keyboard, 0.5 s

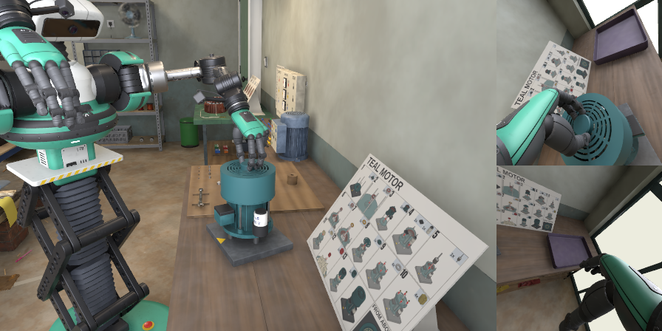R -316 114 551, 0 100 0, 80 0 -60, 96, tips 15 -12 123, 21 106 124, 4 106 125, -13 107 122, -28 104 102. L 0 302 830, 1 100 -1, -61 2 80, 30, tips 14 -22 124, 25 -67 126, 4 -68 125, -10 -43 56, -22 -42 51. Base. Camera 539, 0 35 94, 100 0 0

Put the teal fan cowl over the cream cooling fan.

L> r16 s1 x15
